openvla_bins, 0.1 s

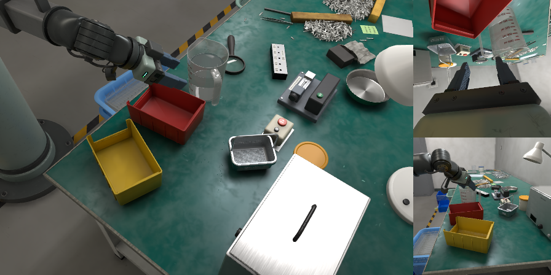R -74 -159 818, 68 17 71, -29 -83 48, 59. Camera 777, 6 -57 -82

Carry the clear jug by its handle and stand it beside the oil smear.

126 127 125 128 128 128 216
